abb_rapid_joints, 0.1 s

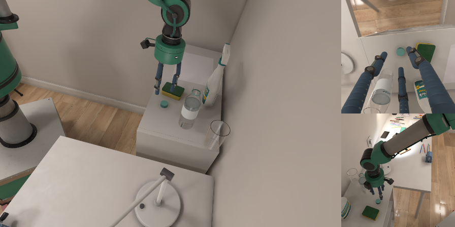R joints -51 36 21 72 0 52 -31, 560 648 111, 0 -1 -100, -99 14 0, 60. Torso joints 145. Camera 1034 287 619, -50 45 -74, 54 83 15
MoveAbsJ [-50.8,35.8,20.6,72.4,-0.3,51.8,-31.2], vmax, fine, tool0;
g_MoveTo 60.1;
Set_torso [145.3];

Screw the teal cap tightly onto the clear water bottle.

MoveAbsJ [-51.1,39.0,20.9,70.1,-0.3,50.1,-36.4], vmax, fine, tool0;
